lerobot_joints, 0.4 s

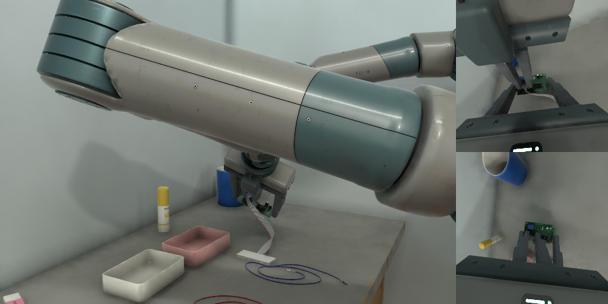R joints 114 -20 -114 56 -57 57 -73, 635 319 86, 19 30 -93, -57 -74 -35, 16. L joints -47 116 37 132 44 -40 45, 622 311 69, 73 -23 -65, -55 -75 -36, 84. Torso joints 541. Camera -239 615 329, 95 -26 -17, -27 -96 0
{"right_j1.pos": 113.6, "right_j2.pos": -20.4, "right_j3.pos": -113.7, "right_j4.pos": 56.4, "right_j5.pos": -57.4, "right_j6.pos": 57.4, "right_j7.pos": -73.3, "right_grip.pos": 12, "left_j1.pos": -46.9, "left_j2.pos": 115.6, "left_j3.pos": 37.2, "left_j4.pos": 131.6, "left_j5.pos": 44.0, "left_j6.pos": -39.9, "left_j7.pos": 44.7, "left_grip.pos": 65, "t1.pos": 540.7}

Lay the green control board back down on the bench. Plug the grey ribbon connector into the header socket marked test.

{"right_j1.pos": 112.8, "right_j2.pos": -20.9, "right_j3.pos": -114.2, "right_j4.pos": 55.9, "right_j5.pos": -57.9, "right_j6.pos": 56.8, "right_j7.pos": -73.2, "right_grip.pos": 0, "left_j1.pos": -46.5, "left_j2.pos": 115.3, "left_j3.pos": 37.4, "left_j4.pos": 132.1, "left_j5.pos": 43.7, "left_j6.pos": -40.1, "left_j7.pos": 44.7, "left_grip.pos": 58, "t1.pos": 540.7}
